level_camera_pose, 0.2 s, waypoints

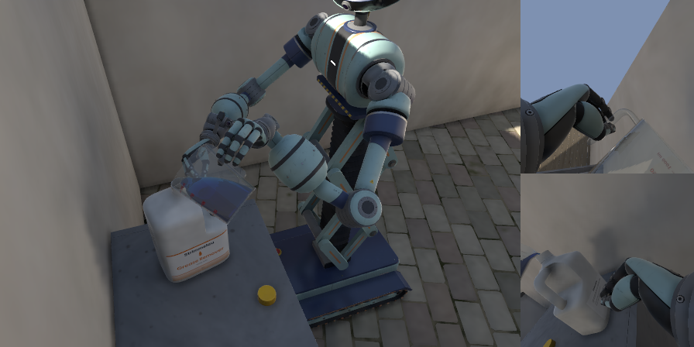R -182 770 843, 30 35 -89, -95 -1 -32, 0, tips 14 41 124, 21 51 125, 4 49 125, -12 51 122. L -76 491 598, -46 16 -87, -22 93 29, 4, tips 17 -38 124, 23 -58 125, 5 -56 124, -12 -54 119. Camera 902, -1 67 75, 100 1 0
R455693461530535411405499468000t500500500i500500500m500500500r500500500 L481623400454516413478593529004t500500500i500500500m500500500r500500500

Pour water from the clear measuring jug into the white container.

Rt501504499i500498499m500500499r500501500 L481622400454516413479593529000t499474487i497517493m500507496r499501499
